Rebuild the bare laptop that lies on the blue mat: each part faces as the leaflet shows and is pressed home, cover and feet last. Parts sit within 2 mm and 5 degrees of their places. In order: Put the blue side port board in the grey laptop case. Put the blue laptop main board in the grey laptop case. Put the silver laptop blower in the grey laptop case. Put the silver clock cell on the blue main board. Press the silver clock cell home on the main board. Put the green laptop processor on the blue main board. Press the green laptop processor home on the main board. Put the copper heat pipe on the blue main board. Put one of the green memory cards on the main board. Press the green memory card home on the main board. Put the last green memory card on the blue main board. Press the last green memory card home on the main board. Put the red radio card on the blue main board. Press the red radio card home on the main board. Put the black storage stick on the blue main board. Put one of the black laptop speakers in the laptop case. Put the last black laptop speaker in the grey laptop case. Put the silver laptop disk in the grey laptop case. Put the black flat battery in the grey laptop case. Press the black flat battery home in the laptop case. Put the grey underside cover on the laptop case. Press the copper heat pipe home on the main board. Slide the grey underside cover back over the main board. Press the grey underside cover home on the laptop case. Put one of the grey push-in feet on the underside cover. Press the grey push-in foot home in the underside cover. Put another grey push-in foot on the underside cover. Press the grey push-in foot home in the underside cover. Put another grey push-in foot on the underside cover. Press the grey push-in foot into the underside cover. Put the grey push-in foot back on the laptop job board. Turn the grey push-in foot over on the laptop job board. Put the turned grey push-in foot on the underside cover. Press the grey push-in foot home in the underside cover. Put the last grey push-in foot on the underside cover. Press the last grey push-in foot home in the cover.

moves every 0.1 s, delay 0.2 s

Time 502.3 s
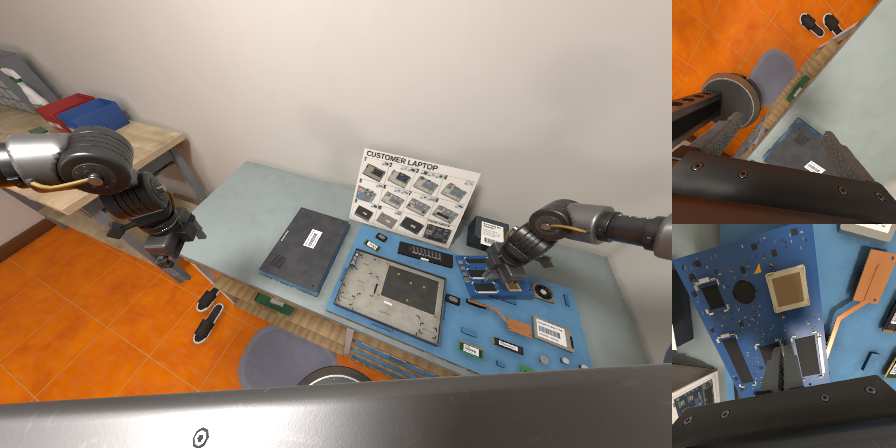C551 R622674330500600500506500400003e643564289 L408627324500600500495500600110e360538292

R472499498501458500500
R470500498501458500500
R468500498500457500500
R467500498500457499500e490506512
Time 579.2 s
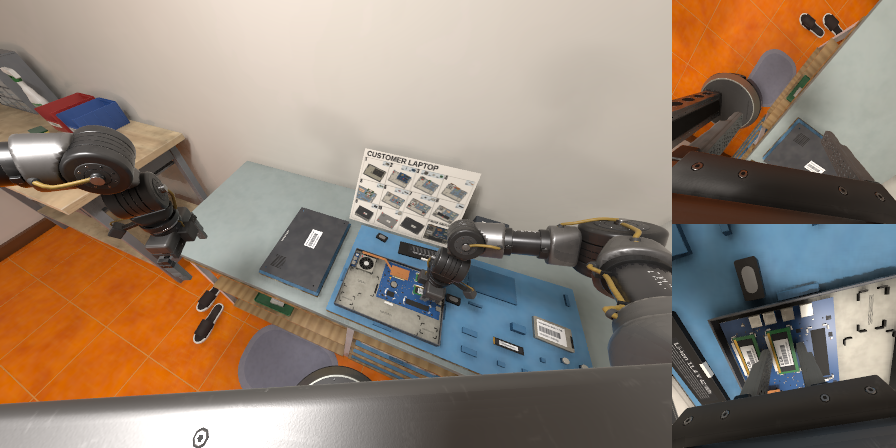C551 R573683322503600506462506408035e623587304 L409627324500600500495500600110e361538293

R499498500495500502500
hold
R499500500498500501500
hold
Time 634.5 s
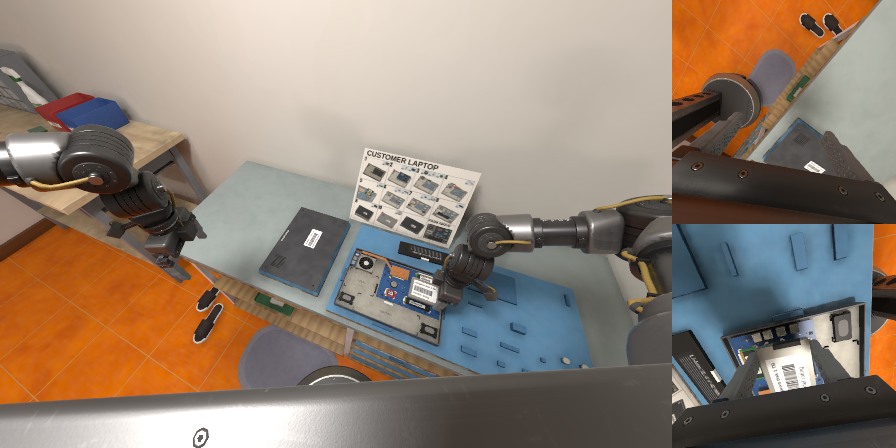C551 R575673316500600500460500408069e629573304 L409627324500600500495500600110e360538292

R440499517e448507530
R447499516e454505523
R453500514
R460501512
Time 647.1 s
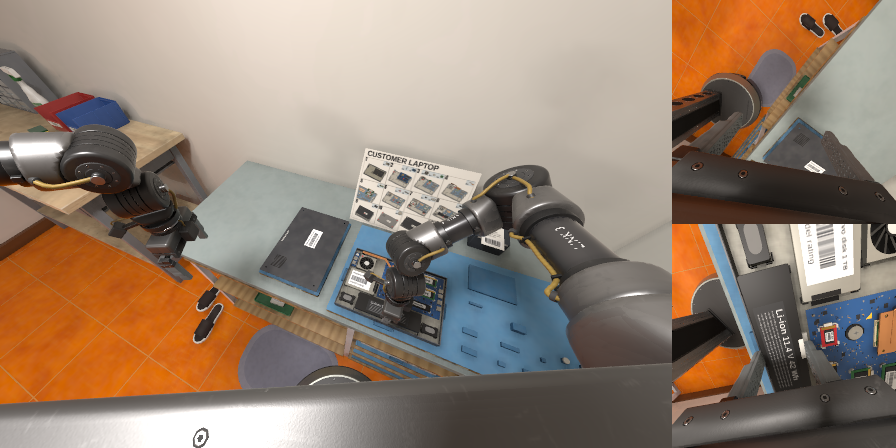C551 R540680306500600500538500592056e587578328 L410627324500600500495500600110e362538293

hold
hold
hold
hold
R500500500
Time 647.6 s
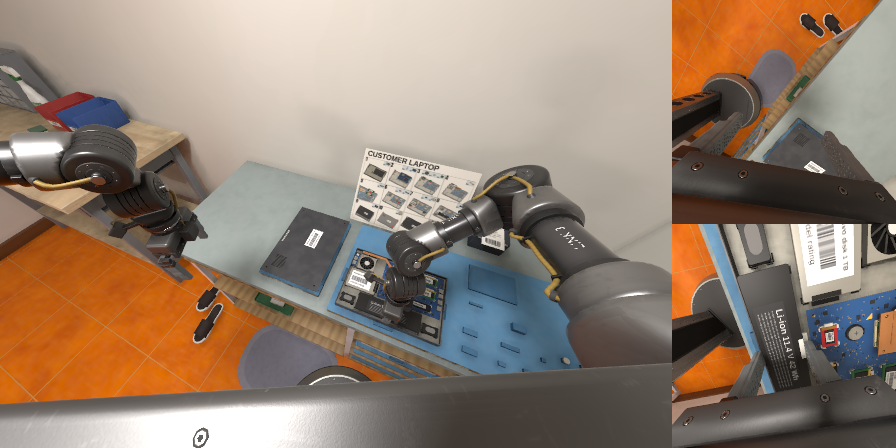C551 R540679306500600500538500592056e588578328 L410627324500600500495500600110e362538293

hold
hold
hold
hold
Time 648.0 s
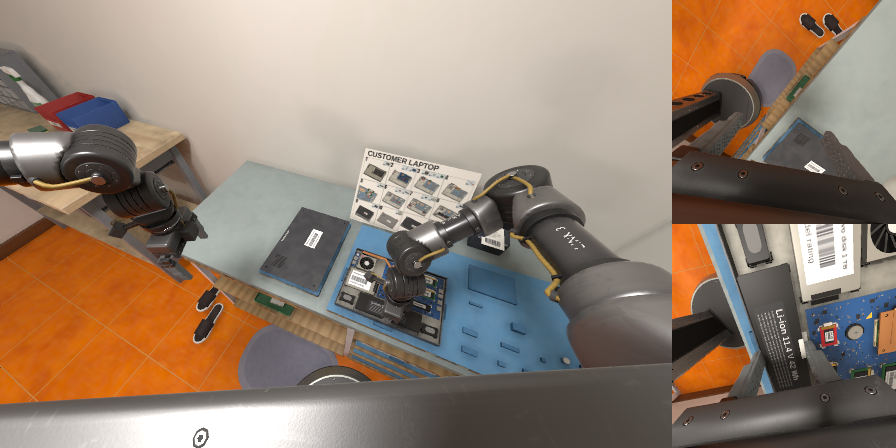C551 R540680306500600500538500592056e588578328 L410627324500600500495500600110e362538293

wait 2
R499500500497500501500
R499501500494500502500
R499503501492500503500
R499503501493500503500
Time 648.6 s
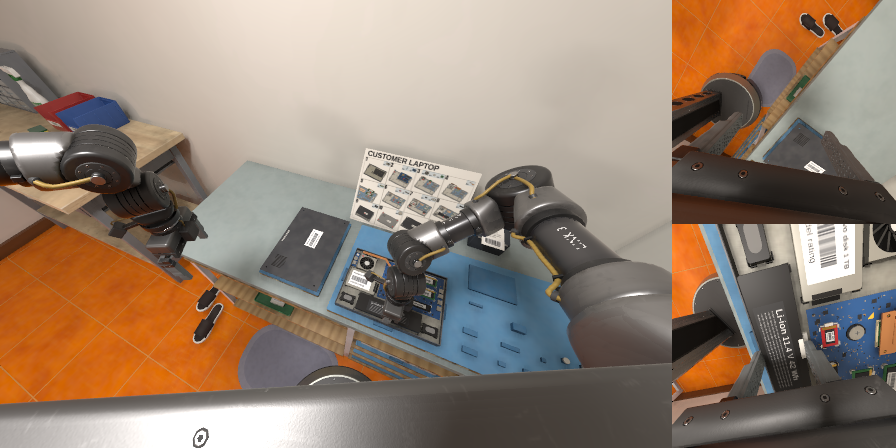C551 R541680306499600498538502592056e589578328 L410627324500600500495500600110e362538293

R499504501495500502500
R499505500498500501510
R499504500499500501506
hold
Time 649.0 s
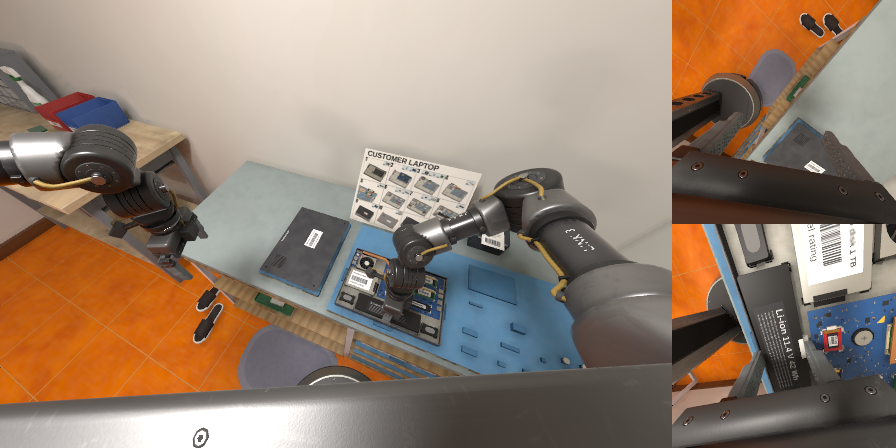C551 R540682306496599489538512592056e592578326 L410627324500600500495500600110e362538293

hold
hold
R499498500
R499496500501500499500
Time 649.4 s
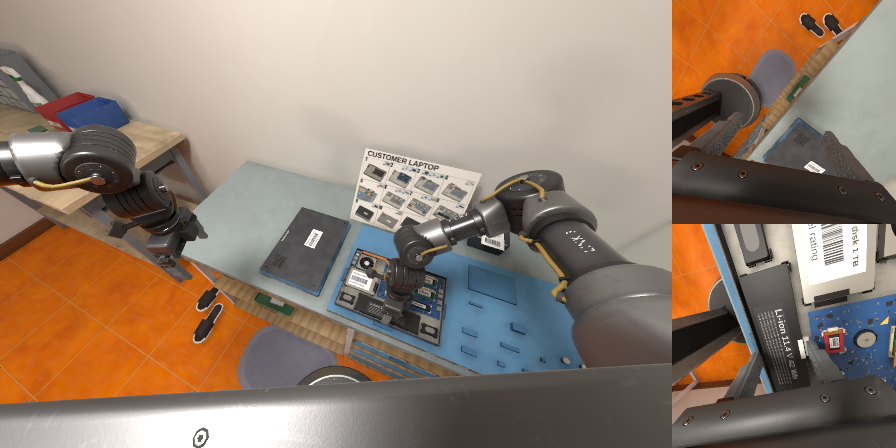C551 R540682306495599489538513592062e593579326 L409627324500600500495500600110e362538293

R499496500505500498500
R499498499508500497500
R499499499508500496500
R498499499506500497500
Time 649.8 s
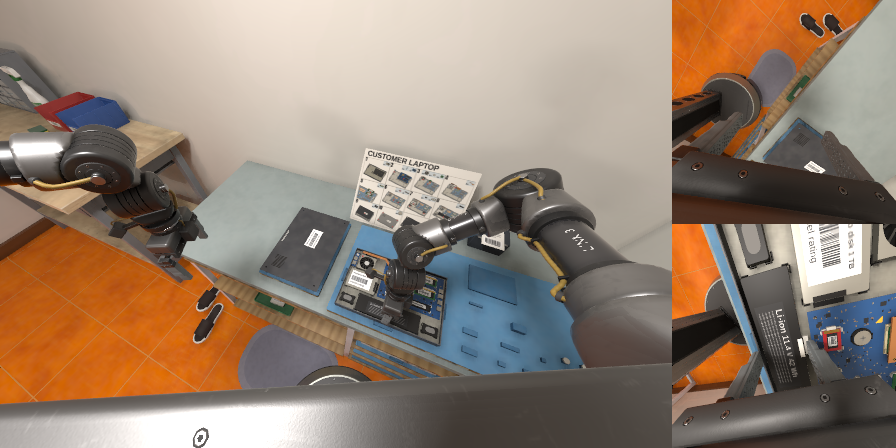C551 R540681306496600493538508592062e592579326 L410627324500600500495500600110e362538293

hold
hold
hold
R500500500500500500463
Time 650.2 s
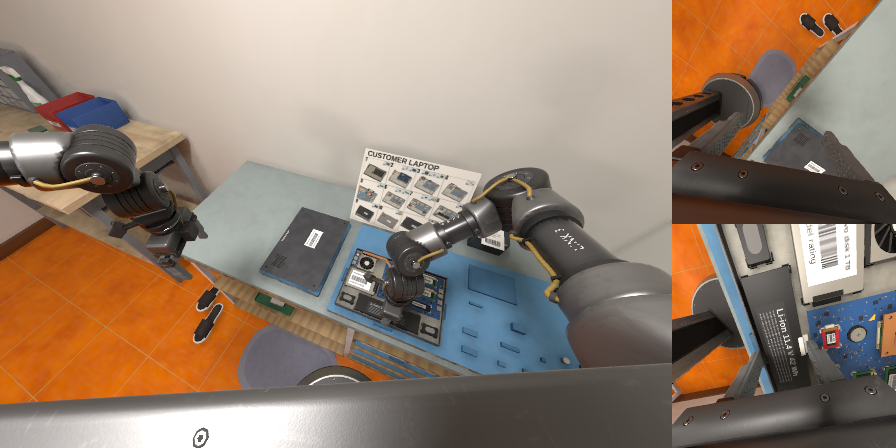C551 R540681306500600500539500592062e588579327 L410627324500600500495500600110e362538293

hold
hold
hold
hold
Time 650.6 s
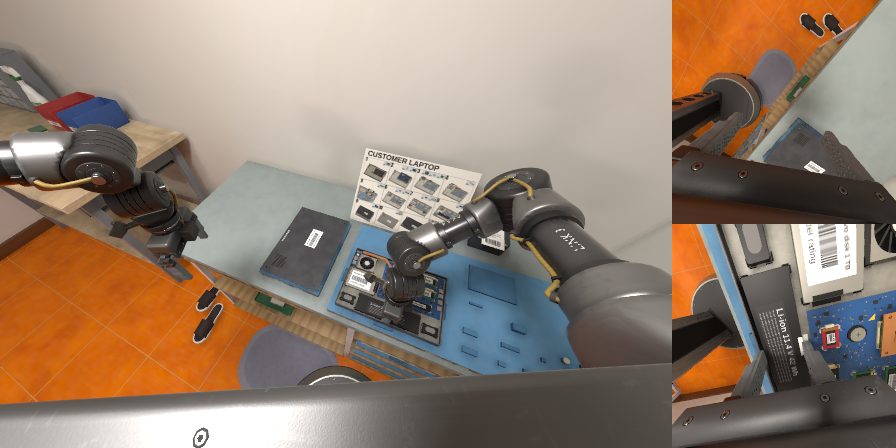C551 R540681306500600500539500592043e589579327 L410627324500600500495500600110e362538293

hold
R498501500
R499504500
R499507500
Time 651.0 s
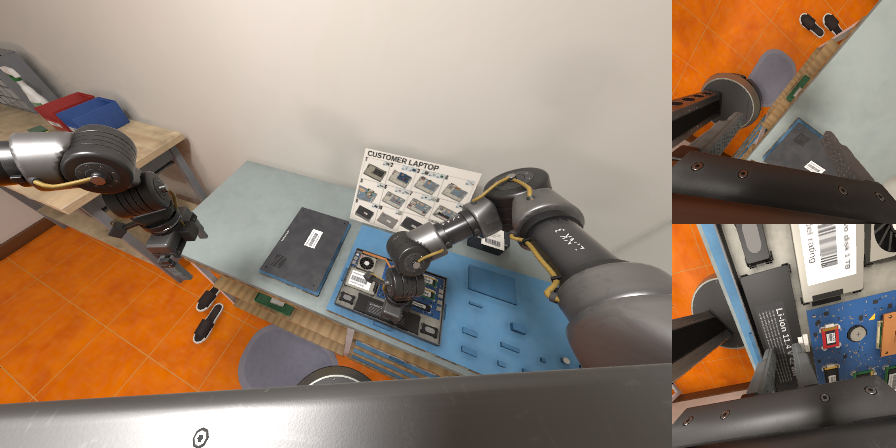C551 R540681306500600500539500592025e588579327 L410627324500600500495500600110e362538293

R500507500
R500507501
R500509500
R500511500
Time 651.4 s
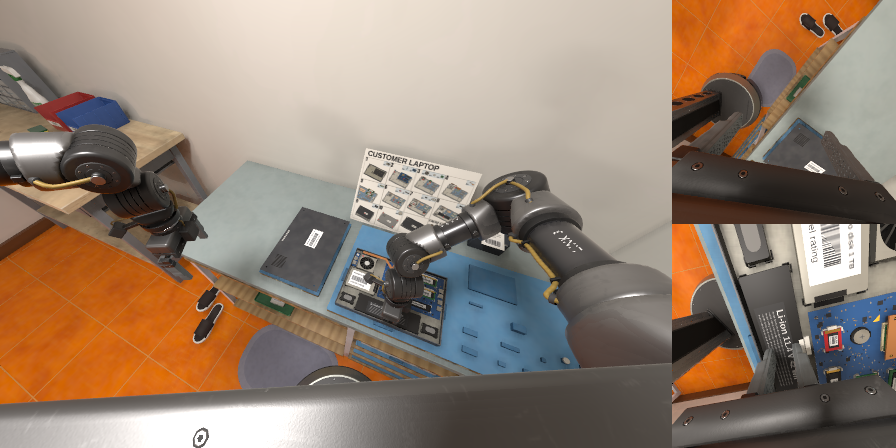C551 R540682306500600500539500592024e589581327 L410627324500600500495500600110e362538293

hold
hold
R500505500
R500499501500499500500
R500486504500498500500
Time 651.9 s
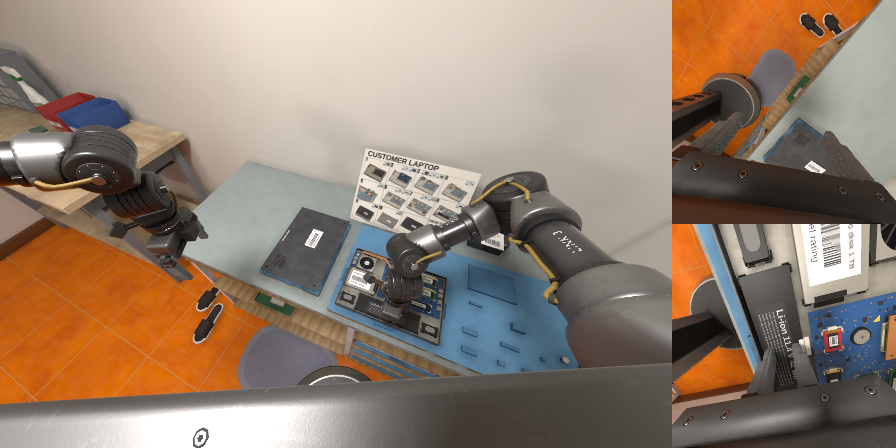C551 R540683307500600500539500592025e589581327 L410627325500600500495500600110e362538294

R500472508500497500509
R501464513500494500500
R501465518500492500527e506463507
R502474525500489500500e506468504
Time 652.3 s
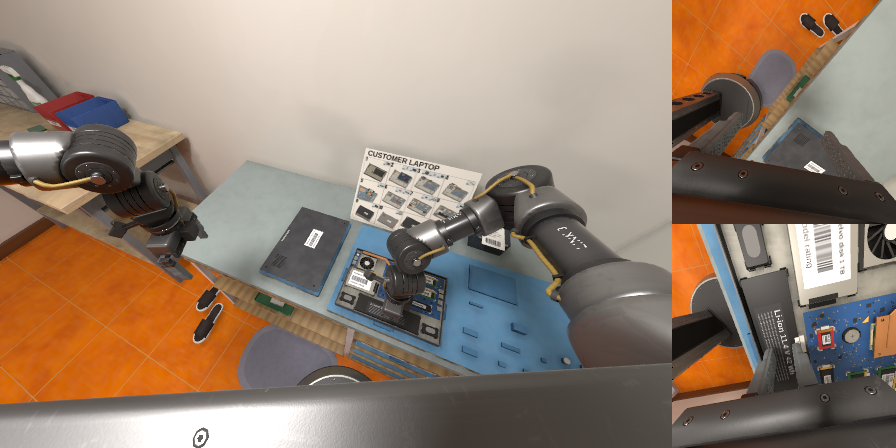C551 R540677308500600500536500593025e589577328 L410627324500600500495500600110e362538293

R502483531500488499522e507477502
R502493535500487499500e507487500
R502497538500487500522
R503500539500487500500
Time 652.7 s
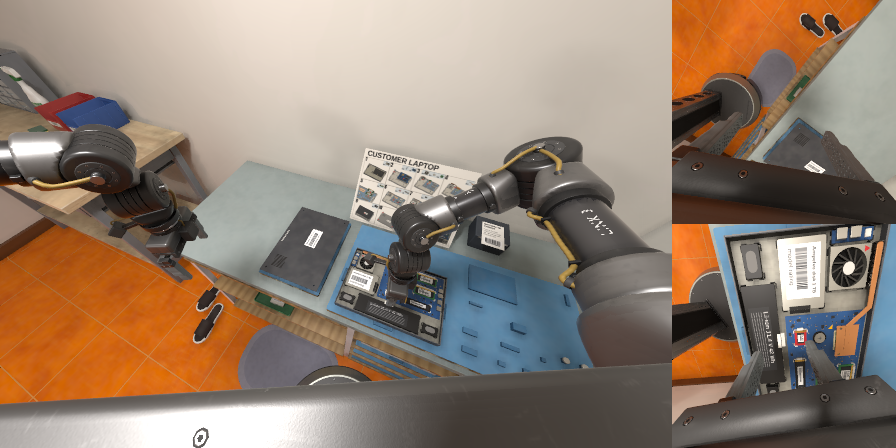C551 R541666317500600500523500597066e591564330 L410627324500600500495500600110e362538293

R503500538500487500520
R503500535500489500500
R502500531500491500508
R501500526500494500500
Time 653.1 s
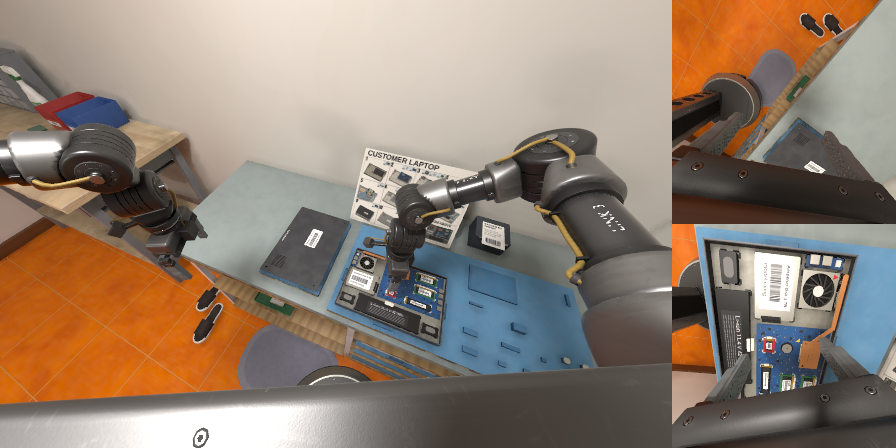C551 R543665332500600500505500600102e592561330 L410627324500600500495500600110e362537293

R501500520
R500500514501499500500
R500500508
R499500504
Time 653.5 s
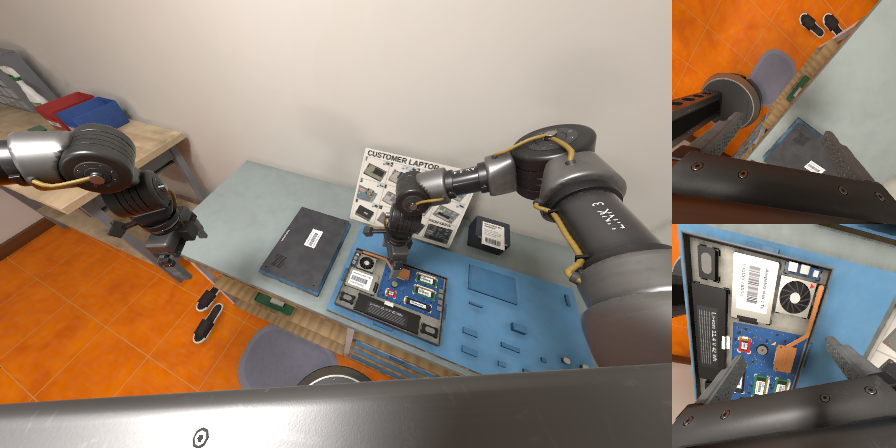C551 R544665343500600499496501600110e590560330 L409627324500600500495500600110e362538293

hold
hold
hold
R500499499 L499499500
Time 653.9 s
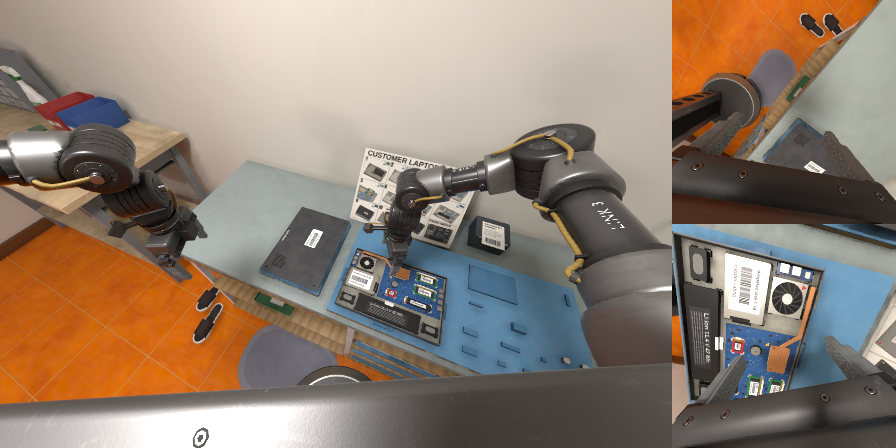C551 R544665346500600500495500600110e590560330 L410627324500600500495500600110e362537293

R499494499e499492500 L499495500e501493501
R499491500e498488501 L499491500e501490501
R498492500e499491500 L499493500e501491501
hold
hold
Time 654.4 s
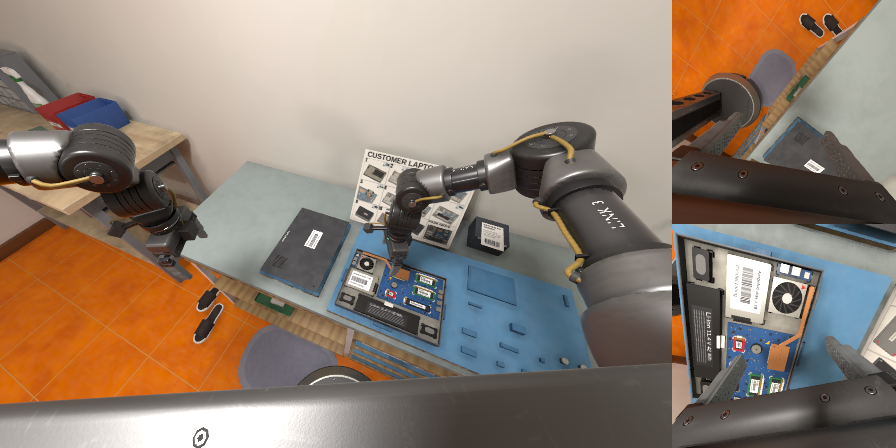C551 R544665346500600500495500600110e590559330 L410627324500600500495500600110e362537293

hold
hold
hold
hold
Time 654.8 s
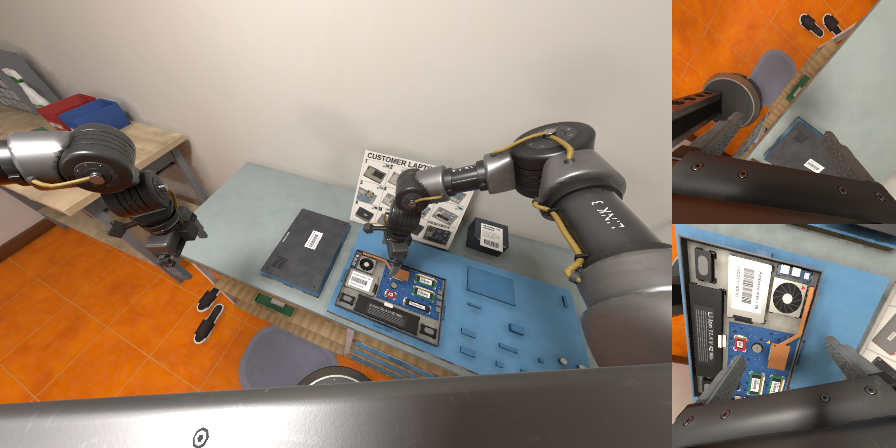C551 R544665345500600500495500600110e590559331 L410627324500600500495500600110e362537293

B500500505
B500500513
B500500523
L496501499 B500500532
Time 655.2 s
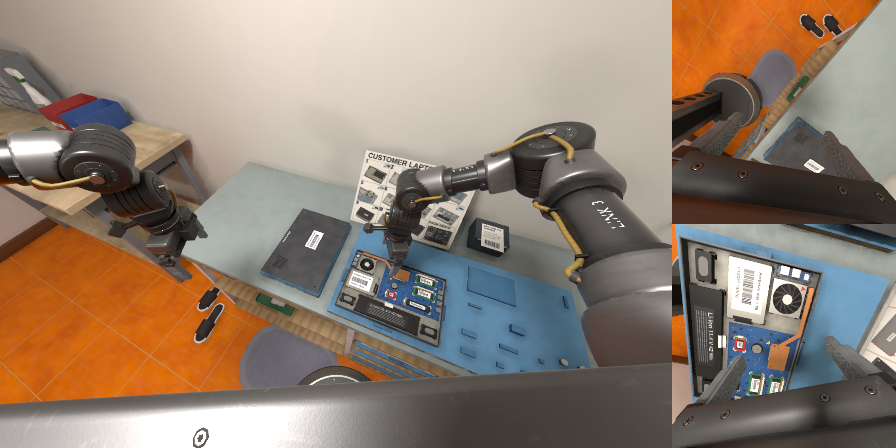C551 R544665345500600500495500600110e590559330 L410627324500600500495500600110e362537294

R496500500500499499500 B500500541
B500500549
B500500556
B500500562
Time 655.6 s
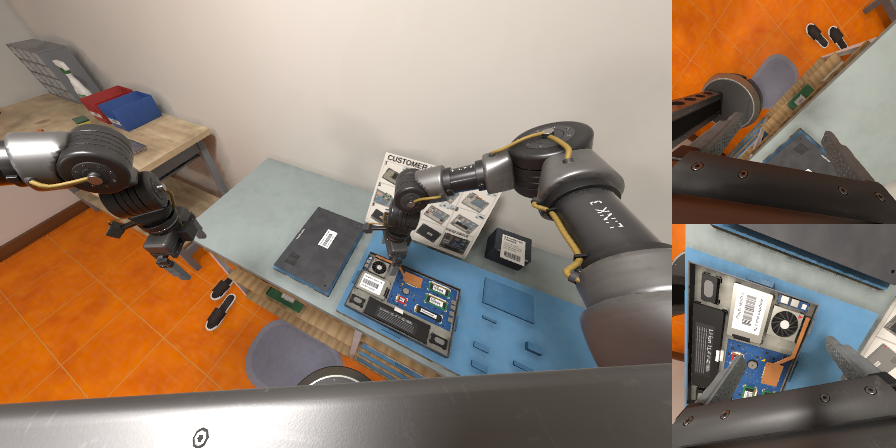C551 R543665345500600500495500600110e590559329 L408627324500600500495500600110e361537295

R499500500 B500500568
L500500499 B500500573
R500500500 B500500577
B500500580
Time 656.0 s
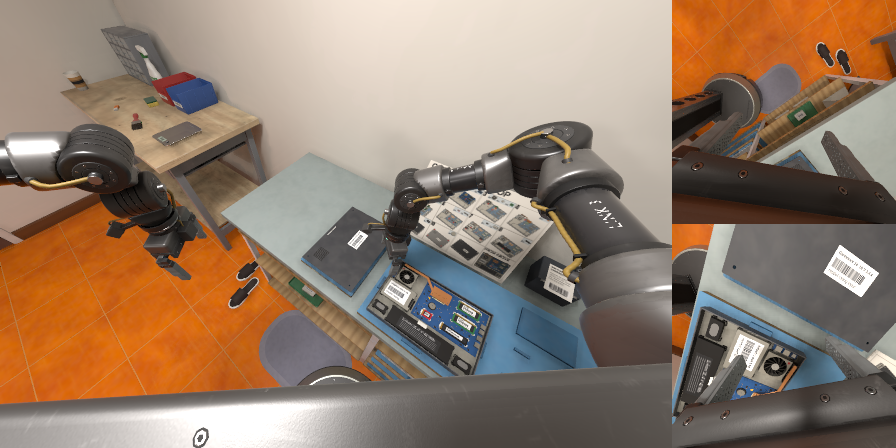C551 R544665345500600500495500600110e592559328 L409627324500600500495500600110e364537296

L499500500 B500500583
R499500500 B501500586
B501500585
B500500584
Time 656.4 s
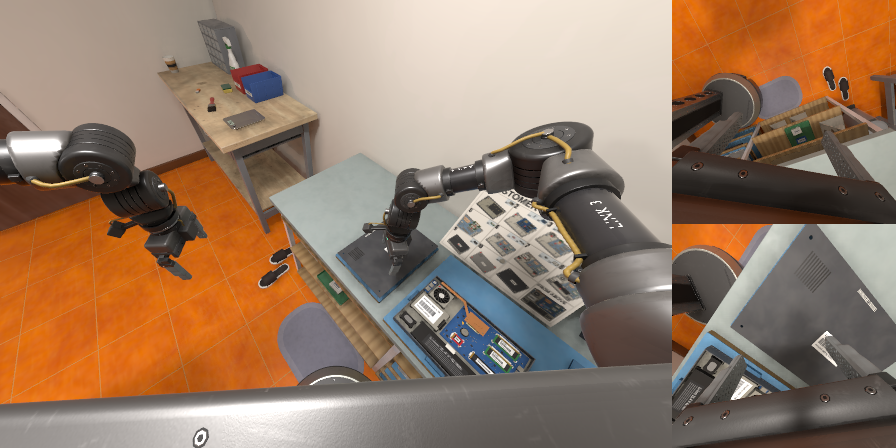C551 R544665347500600500495500600110e594560330 L410626325500600500495500600110e365538300

B500500582
B500500578
B500500574
B500500571
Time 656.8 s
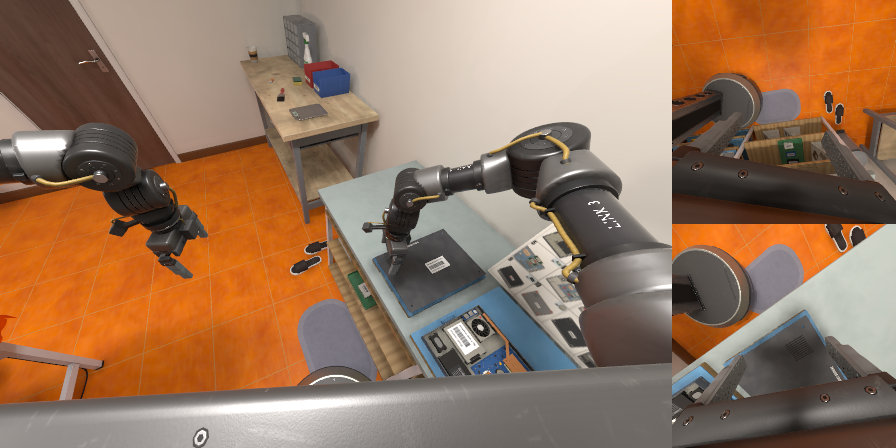C551 R544666347500600500495500600110e593560329 L410627325500600500495500600110e365537298

B500500565
B500500557
B500500549
R507504502 L508500503 B500500542
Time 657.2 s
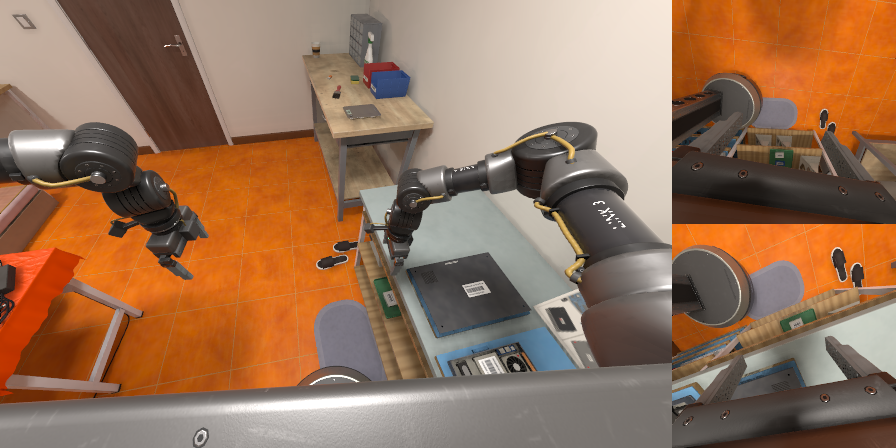C551 R547665346501600500495500600110e599559329 L413627324501600500495500600110e370537297

B500500534
B500500525
R500500499 L500500499 B500500517
R499499499 L499501500 B501500508
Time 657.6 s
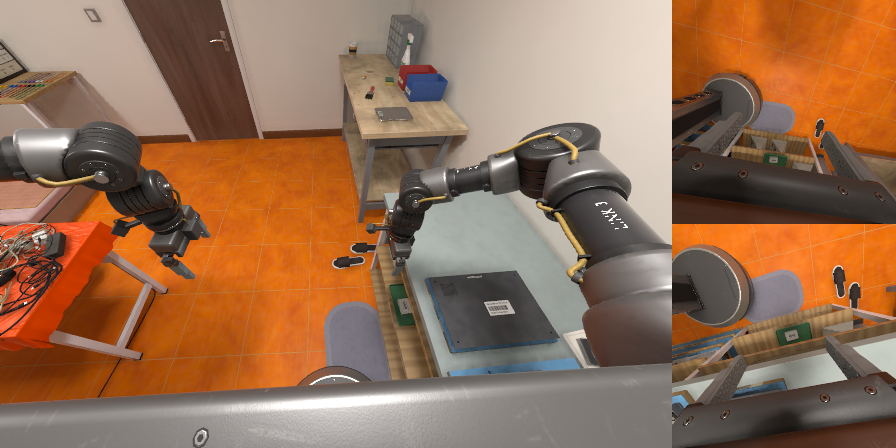C551 R547666345500600500495500600110e596559329 L413627324500600500495500600110e368536296

R499500500 B507500502
B518500499
B532500499
B544500500
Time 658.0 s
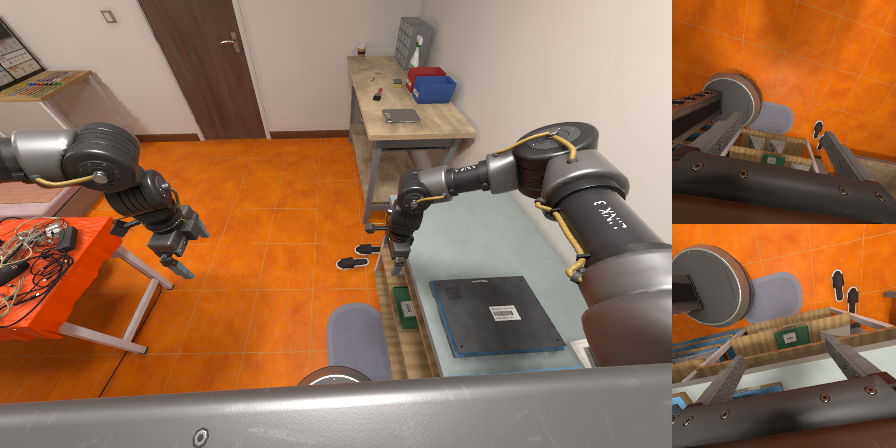C551 R547665346501600501495499600110e594559331 L412627325500600501495499600110e367537295

B554500501
B558500501
B560500502
B556500502
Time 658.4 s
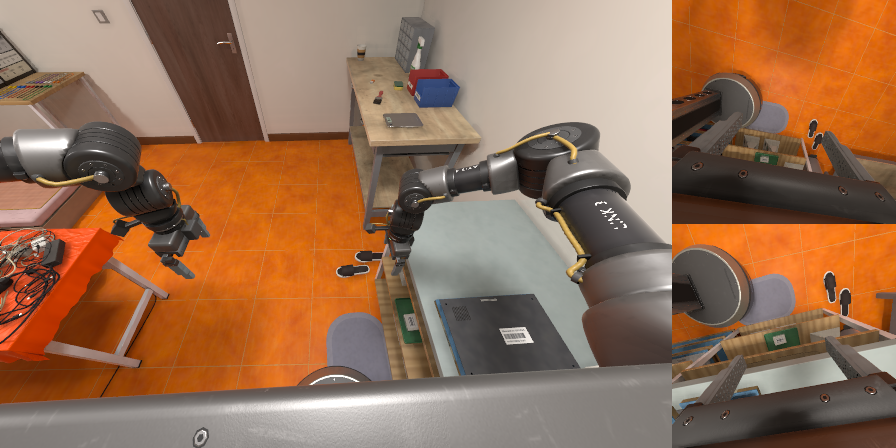C551 R547665345500600500495500600110e595559327 L413627325500600500495500600110e367537291

B548500501
B537500500
L501499497 B523500500
B510500499
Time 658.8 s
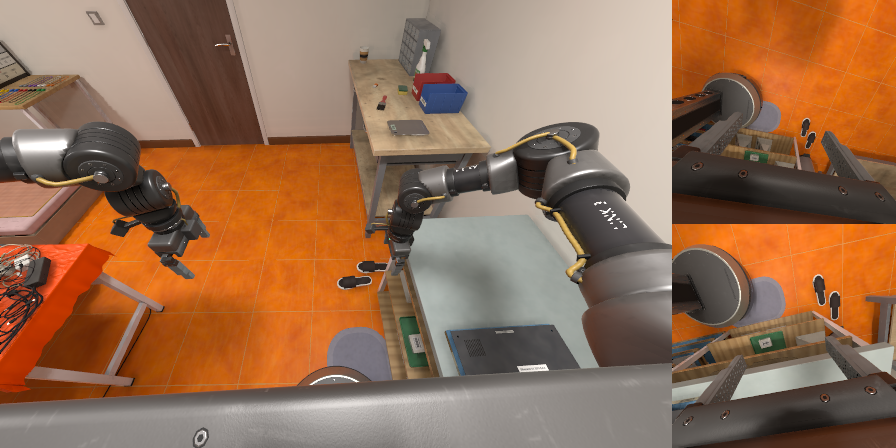C551 R547665345500600500495500600110e595559327 L412627324500600500495500600110e367537291

B501500495
B498500489
B499500482
B500500475
